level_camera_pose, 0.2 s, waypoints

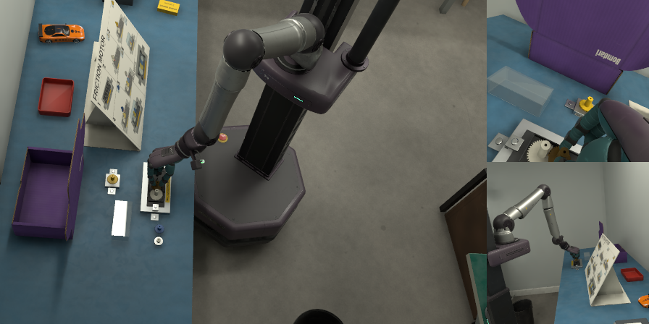R 70 1672 834, -4 95 -31, -100 -5 -2, 0, tips 16 36 124, 16 57 126, 7 44 66, -10 41 58, -21 40 53. Base. Camera 1730, 17 86 48, 98 -20 0
R517918459496595469400495498000t500500500i500500500m500500500r500500500l500500500 B500500500

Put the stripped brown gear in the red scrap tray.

R517909458496595469400495496000t501510497i501489496m500500497r499501498l500501498
